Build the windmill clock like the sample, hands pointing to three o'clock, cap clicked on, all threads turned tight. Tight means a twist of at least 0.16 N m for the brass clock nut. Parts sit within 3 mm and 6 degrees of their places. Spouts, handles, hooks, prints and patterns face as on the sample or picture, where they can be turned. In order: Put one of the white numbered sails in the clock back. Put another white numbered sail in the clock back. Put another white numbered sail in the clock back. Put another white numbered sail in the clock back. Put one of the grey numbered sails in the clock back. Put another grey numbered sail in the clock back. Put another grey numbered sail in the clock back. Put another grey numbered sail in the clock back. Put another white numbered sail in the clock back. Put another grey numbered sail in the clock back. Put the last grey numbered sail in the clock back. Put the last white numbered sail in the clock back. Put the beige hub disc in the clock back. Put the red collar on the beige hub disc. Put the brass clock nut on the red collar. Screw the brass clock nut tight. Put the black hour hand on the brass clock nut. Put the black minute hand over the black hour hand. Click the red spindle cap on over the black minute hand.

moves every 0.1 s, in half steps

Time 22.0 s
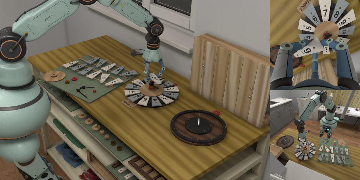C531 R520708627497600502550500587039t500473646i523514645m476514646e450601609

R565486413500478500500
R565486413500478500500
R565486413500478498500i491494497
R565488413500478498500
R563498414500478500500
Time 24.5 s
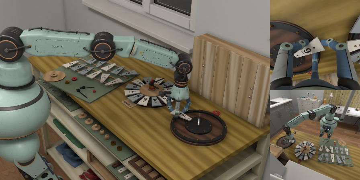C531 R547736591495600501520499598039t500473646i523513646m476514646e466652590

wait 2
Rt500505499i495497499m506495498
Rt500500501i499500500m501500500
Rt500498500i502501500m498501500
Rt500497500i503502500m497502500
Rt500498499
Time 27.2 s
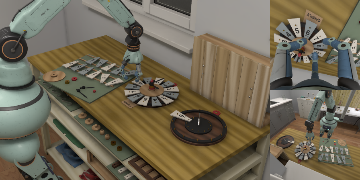C531 R496714636499600500446499584050t500467646i528516646m471517646e439590615

R415496573500464500500
R415496573502464502500
R417496573502464500500
R417496573500464500500
R417496573500464500500
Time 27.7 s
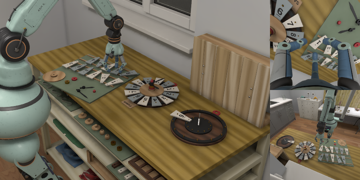C531 R471713658499600500419500558050t500467646i528516646m471517646e428584626

R415496575500464500500
R415496573500464500500
R415496573500464500500
R417496573502464500500
R421512569502466500500
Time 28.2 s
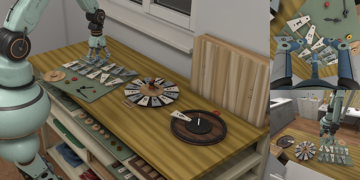C531 R448712678501600500404501528050t500467646i528516646m471517646e415581636

R430538561500470500500
R448566546500478500500
R473588523500490502500
R494586508
R500560500502500500500
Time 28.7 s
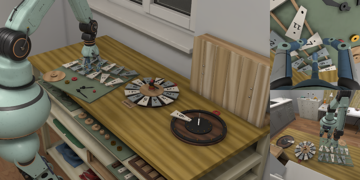C531 R439731687500600499401500515050t500467646i528516646m471517646e415593649

R500532498
R500514498
hold
hold
hold
R498512500
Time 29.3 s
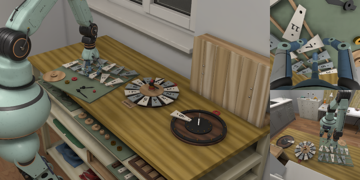C531 R439734686500600500401500515050t500467646i528516646m471517646e416596651

R498522500
R500522500
R502516500
hold
hold
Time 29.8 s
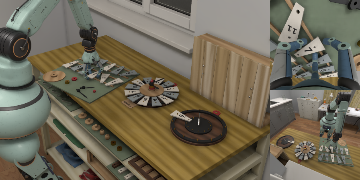C531 R439739686500600500401500515050t500467646i528516646m471517646e417599653

hold
R498500500t500504500i496498500m503498500
hold
Rt500504501
Rt500504501i497498501m503498501
Rm503498500
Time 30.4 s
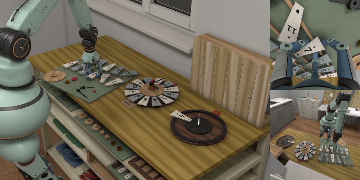C531 R438739686500600500401500515042t500471647i525515647m474515647e417599653

Rt500503499i495497499m504498499
Rt500507497i490494496m509495496
Rt500510495i487492493m513492494
hold
Ri488494495
R500492500t500509497i489494496
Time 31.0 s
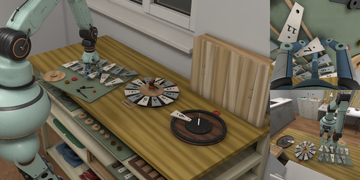C531 R438738686500600500401500515039t500472646i523513646m476514646e417599653

R500478500
R502454498
R504424494
R519416479500502502500
R540430454500506502500
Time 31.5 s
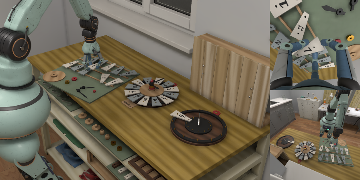C531 R441722683500600500401500516039t500472646i523513646m476514646e414588645

R557454434500510502500
R565478422498512502500
R569492419498512500500
R569496419498510500500
R569496417498510500500
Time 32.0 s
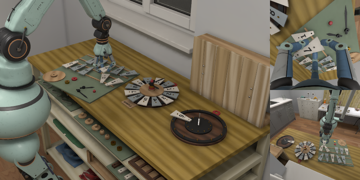C531 R459717662499600500403499526039t500472646i523513646m476514646e422583631

R569496417498512500500
R569494417500512500500
R569494419500510500500
R569496419498510500500m511492495
R569496419498512500500
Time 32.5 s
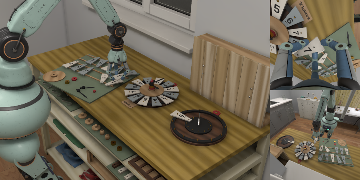C531 R478716639498600500407498536039t500472646i523513646m476514646e431583619

R569496419498512500500
R567494419498510500500
R569496417498510500500
R569496419498512500500
R569496419498512500500
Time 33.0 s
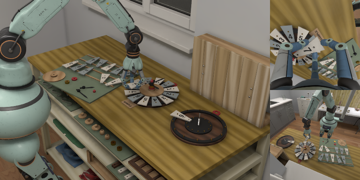C531 R497715616497600499411498546039t500472646i523513646m475514646e440587607

R569494419498512500500
R567494419498510500500
R569496417498510498500
R569496417498512498500
R567496419500512500500
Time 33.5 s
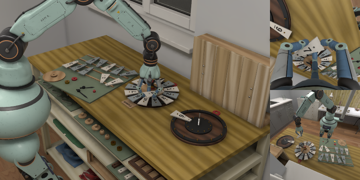C531 R515713593497600499417498555039t500472646i523513646m475514646e449595595

R569496419500510500500
R569496419498510500500
R569496419498512500500
R567496419498512500500
R563514424498510500500
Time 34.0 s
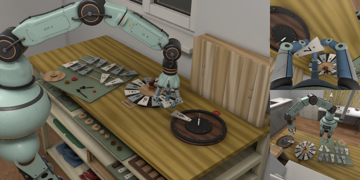C531 R534712571495600499423497564039t500472646i522513646m475514646e458611582

R557542432498508498500
R542568452500506498500
R521586477500504498500
R506582494
R502558502
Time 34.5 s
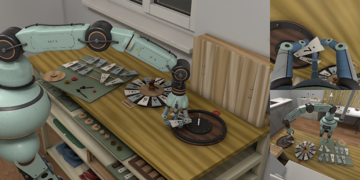C531 R541730562495600499426497567039t500472646i522513646m475514646e464635576

R502532502
R500514500
hold
hold
hold
R500504502498500500500
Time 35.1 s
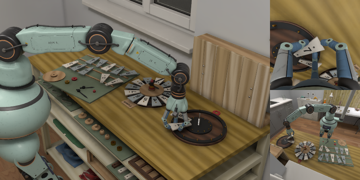C531 R541734562496600498426498567039t500472646i522513646m475514646e465638576

R498506502498498500500
R498510502
R500510500
R500508500i490493496m511491495
R500504500
